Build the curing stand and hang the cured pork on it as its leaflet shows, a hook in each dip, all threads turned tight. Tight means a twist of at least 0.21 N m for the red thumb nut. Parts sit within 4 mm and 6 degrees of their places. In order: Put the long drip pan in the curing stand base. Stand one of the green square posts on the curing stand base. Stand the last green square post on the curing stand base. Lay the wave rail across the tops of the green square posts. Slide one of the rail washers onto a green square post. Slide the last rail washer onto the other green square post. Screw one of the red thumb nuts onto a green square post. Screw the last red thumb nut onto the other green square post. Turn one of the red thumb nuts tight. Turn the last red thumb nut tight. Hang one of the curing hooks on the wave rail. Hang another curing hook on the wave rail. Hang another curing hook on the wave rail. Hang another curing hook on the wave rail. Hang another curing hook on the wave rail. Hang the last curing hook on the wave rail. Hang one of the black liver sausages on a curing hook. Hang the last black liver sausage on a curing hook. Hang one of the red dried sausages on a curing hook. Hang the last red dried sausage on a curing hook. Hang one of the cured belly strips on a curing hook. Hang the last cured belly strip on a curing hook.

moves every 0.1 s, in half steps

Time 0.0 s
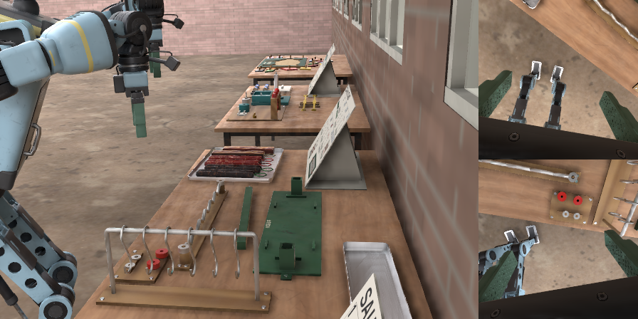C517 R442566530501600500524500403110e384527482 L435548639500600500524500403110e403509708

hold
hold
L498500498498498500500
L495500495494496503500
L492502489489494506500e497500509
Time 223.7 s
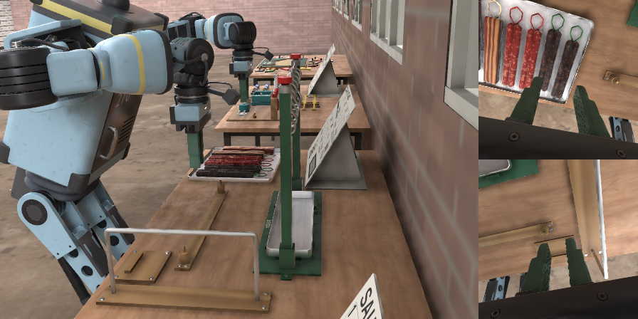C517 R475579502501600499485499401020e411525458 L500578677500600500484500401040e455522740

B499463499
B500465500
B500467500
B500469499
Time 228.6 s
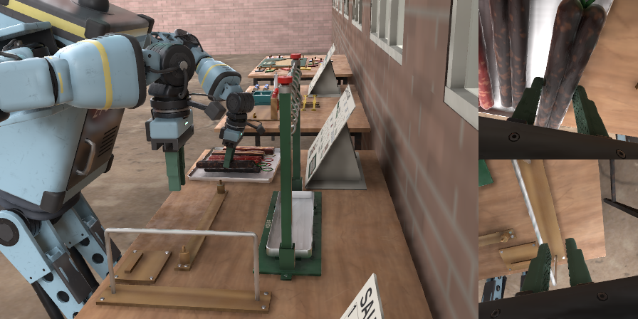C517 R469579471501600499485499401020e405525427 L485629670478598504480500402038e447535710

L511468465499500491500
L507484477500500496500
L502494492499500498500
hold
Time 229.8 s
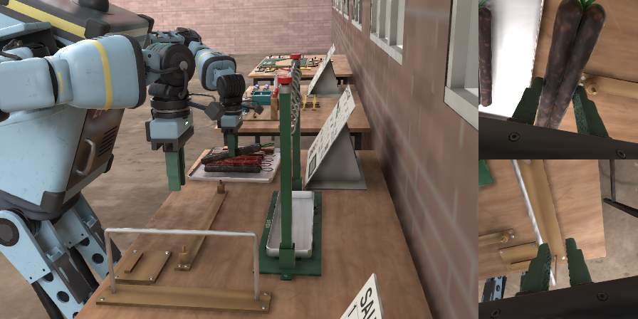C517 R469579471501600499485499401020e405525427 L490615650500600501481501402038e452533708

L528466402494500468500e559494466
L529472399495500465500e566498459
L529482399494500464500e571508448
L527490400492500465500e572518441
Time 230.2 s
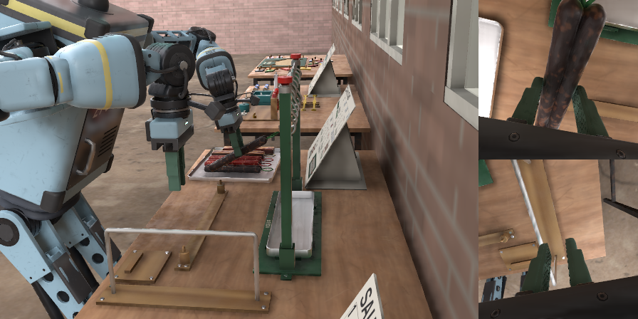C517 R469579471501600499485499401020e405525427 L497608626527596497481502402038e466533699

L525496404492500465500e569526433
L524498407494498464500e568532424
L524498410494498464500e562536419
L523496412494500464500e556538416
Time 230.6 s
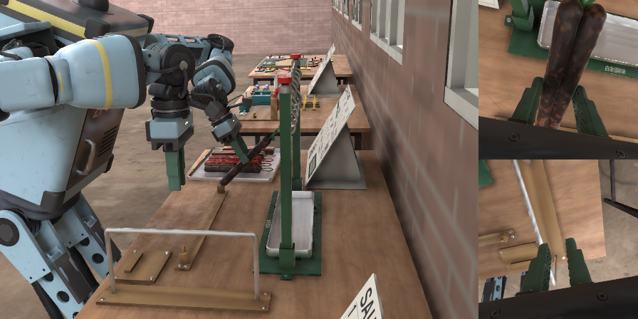C517 R469579471501600499485499401020e405525427 L502608605551586493483502401038e481540683

L521490416492500465500e547536416
L518486420492500465500e540536416
L516482424494500464500e532534416
L514478428493500462500e525532416
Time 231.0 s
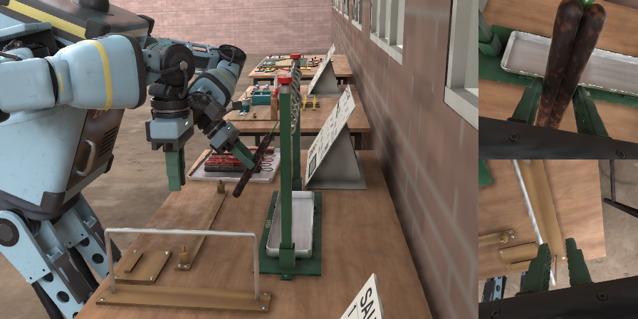C517 R469578471501600499485499401020e405526427 L506605588572569489483501401038e489547664

L511476432494500464500e520526419
L511474434494500464500e516524419
L511470434494500464500e511520420
L511470434494500464500e508516422
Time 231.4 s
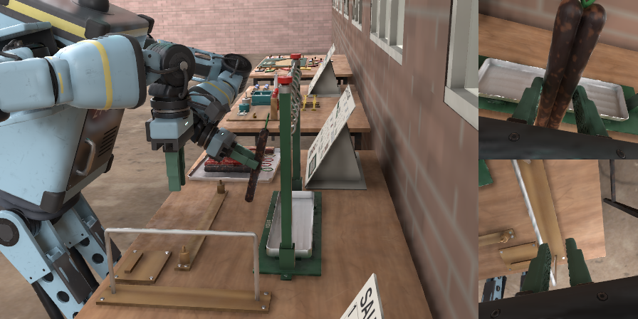C517 R469579471501600499485499401020e405525427 L508599573588546486484501401038e492552647

L525472437493500467500e506508430
L538478443495500473500e505502445
L549484462497500483500e504494469
L548492479499500491500e502490492
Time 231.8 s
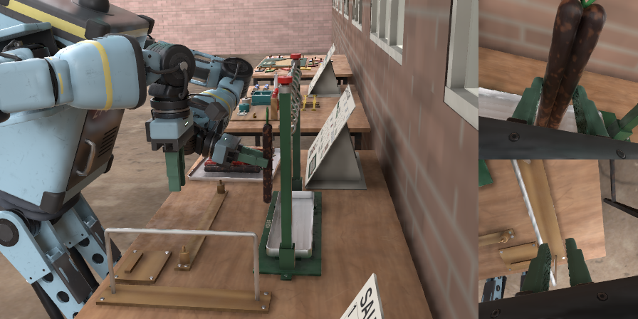C517 R469579471501600499485499401020e405526427 L514595562595528485485500401038e493553635

L532498494e501492502
hold
hold
hold
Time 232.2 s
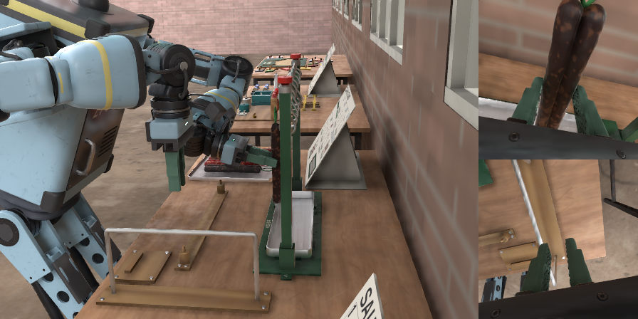C517 R469579471500600499485499401020e405525427 L520594560595526485485500401038e493552635

hold
hold
E509498
E533492
E565485
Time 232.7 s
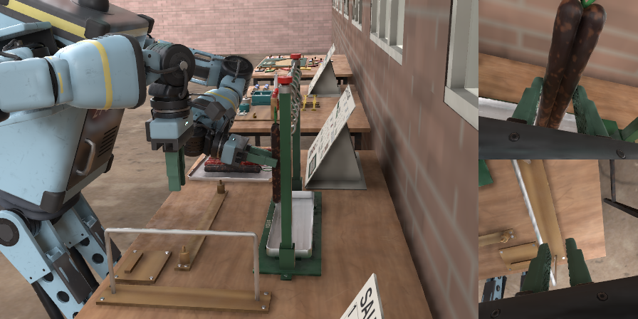C517 R469579471501600499485499401020e405525427 L520594561595526485485500401038e494552635

E591479
E599478
E585481
E554488
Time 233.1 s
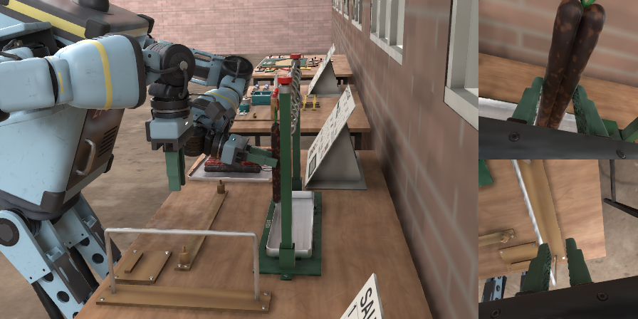C517 R469579471501600499485499401020e405525427 L520594561595526485485500401038e494552635

hold
hold
hold
hold
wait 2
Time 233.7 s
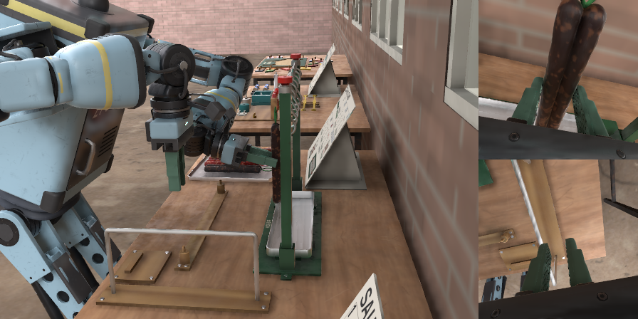C517 R469579471501600499485499401020e405525427 L520594561595526485485500401038e494552635

L516498499
L530498499
L536500496
L532504495
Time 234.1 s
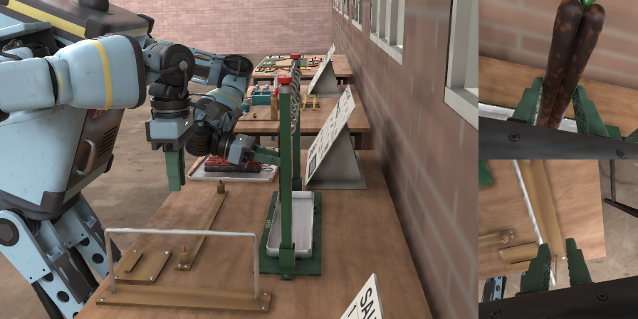C517 R469579471501600499485499401020e405525427 L525594560595526485485500401038e494552636

L522512497e500498498
L512522499e500504496
L506528500e498512496
L500530500e496516496
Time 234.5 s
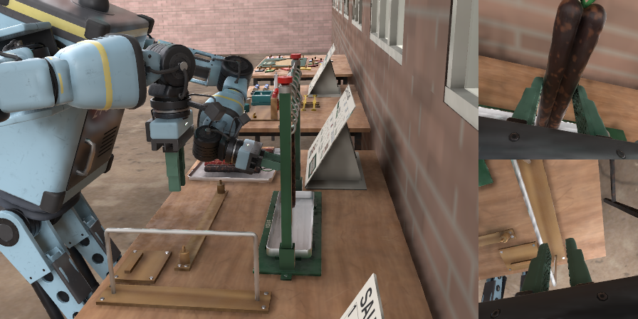C517 R469579471500600499485499401020e405526427 L528599560595526485485500401038e493553635

L500516500
hold
hold
hold
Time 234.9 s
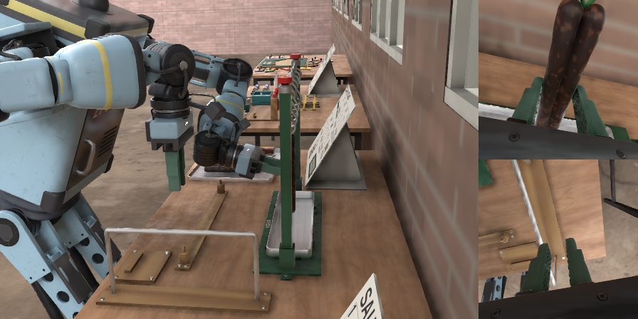C517 R469579471501600499485499401020e405525427 L528601560595526485485500401038e493554635

L500500500500500500511
hold
hold
hold
L486498503
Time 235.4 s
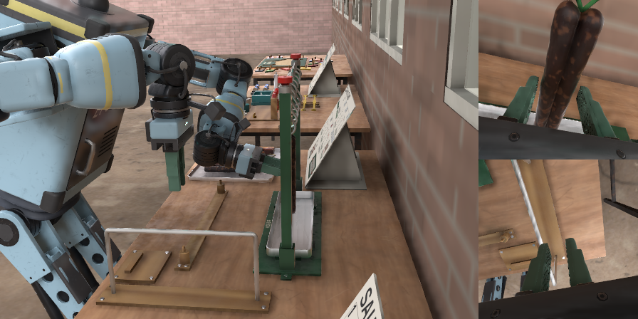C517 R469579471501600499485499401020e405525427 L528601560595526485485500401049e493554635

L458496508
L441496525500500506497e499504516
L438500549503500514500e500496538
L451506572505500522500e497486566
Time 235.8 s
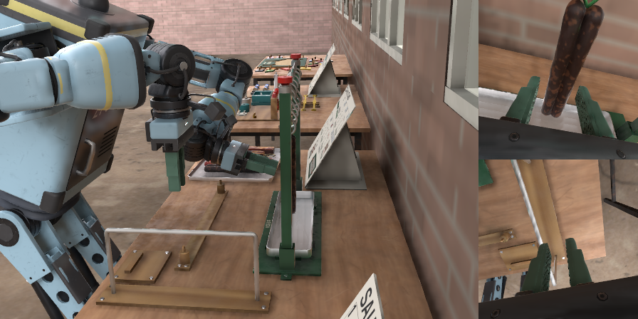C517 R469579471501600499485500401020e405526427 L518601565594531485484500401046e493555639

L468514591505500530500e492476592
L480516599506500536500e486466607
L482518601506500538500e479462613
L482516603506500536500e469458613
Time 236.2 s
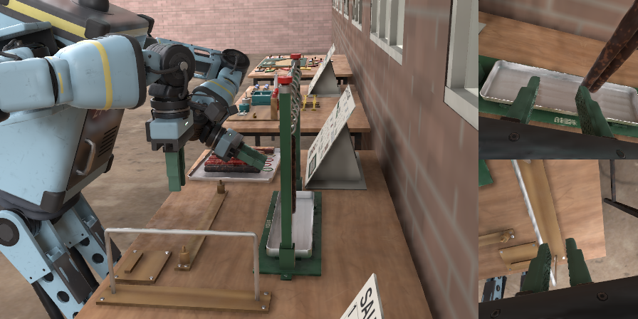C517 R469579471501600499485499401020e405525427 L512604586583553486484501401046e490548661

L480516603508500536500e457456612
L480516601508500538500e446454606
L480516601508500538500e438454603
L478516603508500538500e430456597
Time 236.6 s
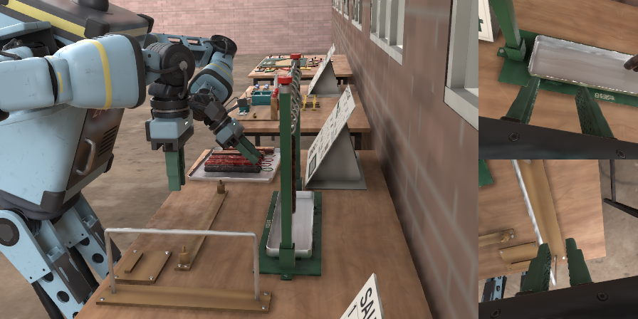C517 R469579471501600499485499401020e405525427 L508607608566574490483501401046e479539685

L478514603508500536500e424460587
L478512603506500536500e417462578
L476514603506500538500e415474568
L476512603508500538500e418486555
